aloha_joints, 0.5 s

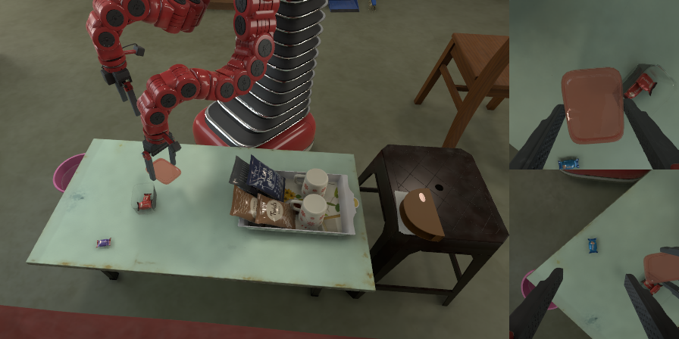R joints 0 9 -36 25 -75 -39 -9, 509 -7 232, 2 1 -100, 0 100 1, 80. L joints -6 4 9 26 17 -37 -66, 533 171 93, 13 0 -99, 96 25 13, 76. Torso joints 418. Camera 699 818 870, -40 -46 -79, -76 65 0
[-0.100, 0.071, 0.151, 0.461, 0.304, -0.638, -1.144, 0.95, -0.004, 0.149, -0.622, 0.430, -1.307, -0.681, -0.151, 1.00, 0.418]

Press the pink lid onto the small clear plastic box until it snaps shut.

[-0.216, 0.152, 0.227, 0.360, 0.418, -0.617, -1.573, 0.82, -0.004, 0.149, -0.622, 0.430, -1.307, -0.681, -0.152, 1.00, 0.418]
